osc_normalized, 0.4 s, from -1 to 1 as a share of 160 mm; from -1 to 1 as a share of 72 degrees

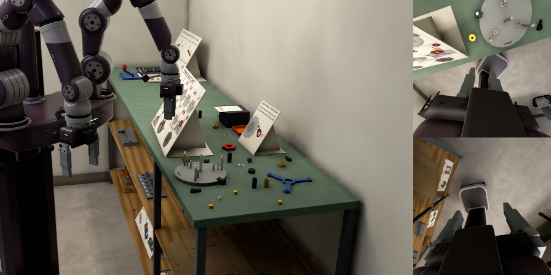R 313 -156 173, 0 0 -100, 0 -100 0, 94. L 271 333 198, 1 0 -100, 34 -94 0, 32. Base. Camera 1297 -1122 756, -48 81 -34, 85 52 4

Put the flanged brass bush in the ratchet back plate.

[-0.003, 0.001, 0.001, 0.000, 0.000, 0.000, -1.00, -0.003, 0.001, 0.001, 0.000, 0.000, 0.000, 0.32, -0.163, 0.359, -0.200]
